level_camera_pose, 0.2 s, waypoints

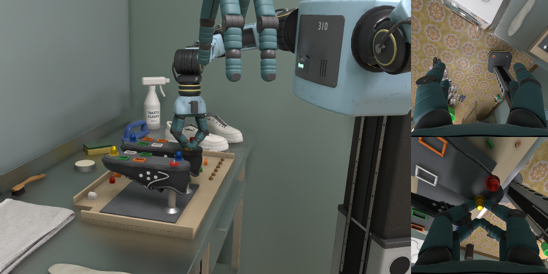R -31 341 1078, 3 100 -9, 95 0 31, 10, tips 18 -12 130, 19 14 131, -19 5 128, -19 -5 127. L 33 51 486, 0 100 0, -23 0 97, 112, tips 19 66 131, 19 -66 131, -19 -66 131, -19 66 131. Base. Camera 1413, 1 28 96, 100 -3 0
R492585519503600491595500531010t500500500i500500500m500500500r500500500 L508513372500600500477500597112t500500500i500500500m500500500r500500500 B500500500

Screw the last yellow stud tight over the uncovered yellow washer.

R491585519500600491600500496000t500526485i500461473m500471478r500528478 L508513371
